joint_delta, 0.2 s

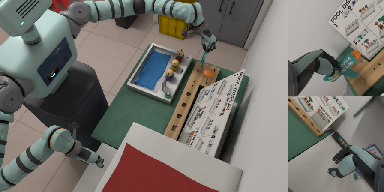R joints 32 73 -22 138 80 -100 92, 424 -263 151, 0 0 -100, 100 0 0, 24, tips 12 21 104, 18 58 105, 4 58 105. L joints 59 63 -28 73 87 -82 36, 642 409 194, 1 1 -100, -100 3 -1, 2, tips 12 -33 105, 18 -46 106, 3 -47 106. Torso joints 234. Base. Camera 755 -372 1056, -27 43 -86, 90 44 -6

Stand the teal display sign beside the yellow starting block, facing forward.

R500500500499500500499501t501499500i500500500m500500501 L426568514666522485607498t501489497i499508497m501502498 B500500500
